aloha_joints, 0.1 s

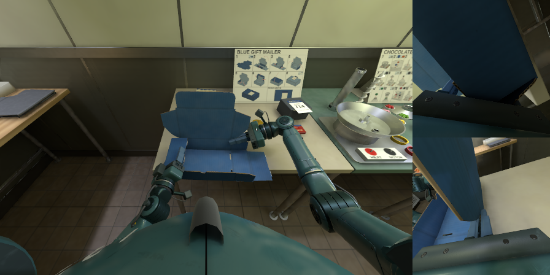R joints 35 17 -14 65 89 -89 100, 532 -108 60, -1 92 -40, 100 -1 -4, 2. L joints -11 19 -33 118 -57 -35 111, 456 119 64, 99 -9 -11, -1 72 -70, 70. Torso joints 405. Base. Head 0 46. Camera 109 0 515, 70 0 -72, 0 -100 0
[-0.190, 0.327, -0.571, 2.053, -0.993, -0.613, 1.930, 0.64, 0.605, 0.303, -0.246, 1.134, 1.545, -1.550, 1.750, 0.02, 0.405, 0.000, 0.000, 0.000, 0.000, 0.798]

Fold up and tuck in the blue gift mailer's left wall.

[-0.171, 0.331, -0.596, 2.050, -0.979, -0.643, 1.875, 0.64, 0.609, 0.300, -0.255, 1.120, 1.538, -1.555, 1.741, 0.00, 0.405, 0.000, 0.000, 0.000, -0.001, 0.797]
